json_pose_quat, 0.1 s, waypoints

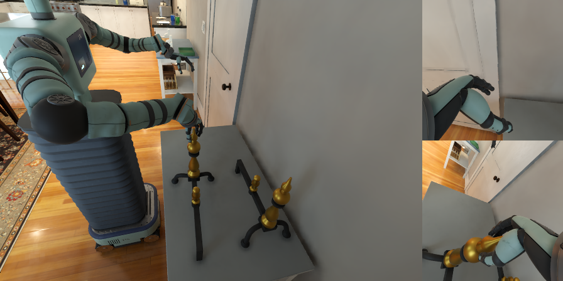R 453 -287 1076, -1 -2 -100, 69 72 -2, 38, tips 13 15 104, 18 65 106, 4 65 105. L 500 201 1158, 32 -56 -76, -87 -50 0, 69, tips 13 1 104, 18 -81 106, 3 -80 106. Base. Camera 350 -865 1552, 22 73 -64, 97 -24 6
{"right": {"position": [0.453, -0.287, 1.076], "rotation": [0.003, -0.374, -0.927, 0.010], "gripper": 0.038, "thumb": [0.013, 0.015, 0.104], "index": [0.018, 0.065, 0.106], "middle": [0.004, 0.065, 0.105]}, "left": {"position": [0.500, 0.201, 1.158], "rotation": [0.171, 0.813, -0.470, 0.297], "gripper": 0.069, "thumb": [0.013, 0.001, 0.104], "index": [0.018, -0.081, 0.106], "middle": [0.003, -0.080, 0.106]}, "base": [0.000, 0.000, 0.000]}

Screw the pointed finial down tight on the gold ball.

{"right": {"position": [0.454, -0.286, 1.077], "rotation": [0.001, -0.165, -0.986, 0.004], "middle": [0.003, 0.065, 0.105]}, "left": {"rotation": [0.172, 0.813, -0.470, 0.298], "gripper": 0.070, "thumb": [0.013, 0.002, 0.104], "middle": [0.003, -0.081, 0.106]}}
